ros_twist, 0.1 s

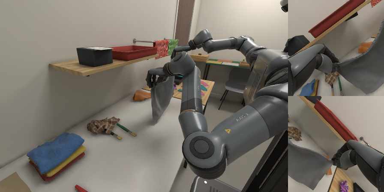R 542 -187 1145, 27 -1 -96, 95 19 27, 0, tips 14 43 123, 24 51 125, 6 48 123, -13 47 121. L 555 91 1068, 31 -14 -94, -93 13 -33, 0, tips 16 -40 123, 24 -51 125, 6 -50 125, -13 -48 121. Base. Camera 260 689 1317, 46 -77 -43, -85 -52 2

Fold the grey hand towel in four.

right_twist: {linear: {x: -0.024, y: -0.030, z: -0.054}, angular: {x: -0.05, y: 0.07, z: 0.14}}
right_gripper: {position: 0.000}
right_thumb: {thumb_x: 0.000, thumb_y: 0.000, thumb_z: 0.000}
right_index: {index_x: 0.000, index_y: 0.000, index_z: 0.000}
right_middle: {middle_x: 0.000, middle_y: 0.000, middle_z: 0.000}
right_ring: {ring_x: 0.000, ring_y: 0.000, ring_z: 0.000}
left_twist: {linear: {x: -0.044, y: 0.003, z: 0.105}, angular: {x: 0.34, y: 0.12, z: -0.23}}
left_gripper: {position: 0.000}
left_thumb: {thumb_x: 0.000, thumb_y: 0.000, thumb_z: 0.000}
left_index: {index_x: 0.000, index_y: 0.000, index_z: 0.000}
left_middle: {middle_x: 0.000, middle_y: 0.000, middle_z: 0.000}
left_ring: {ring_x: 0.000, ring_y: 0.000, ring_z: 0.000}
cmd_vel: {linear: {x: 0.000, y: 0.000}, angular: {z: 0.00}}
